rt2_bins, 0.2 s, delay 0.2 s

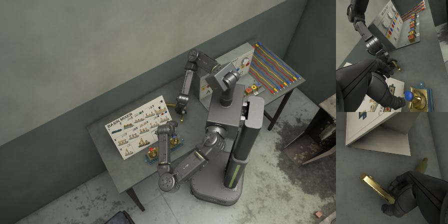R 339 -179 21, -44 -11 -89, 90 -4 -43, 33, tips 13 15 104, 19 60 105, 5 62 105, -8 33 52, -18 33 47. L 333 65 198, -1 -1 -100, 6 100 -1, 58, tips 13 -5 104, 17 -75 105, 4 -74 105, -10 -75 102, -23 -76 91. Base. Camera 57 791 1692, 20 -49 -85, -96 -26 -8

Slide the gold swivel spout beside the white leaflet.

0 128 128 133 128 128 128 142 128 128 128 128 129 129 128 128 128 128 128 128 127 128 129 128 128 128 128 128 128 72 128 128 128 128 128 128 128 128 128 128 128 128 128 128 128 128 128 128
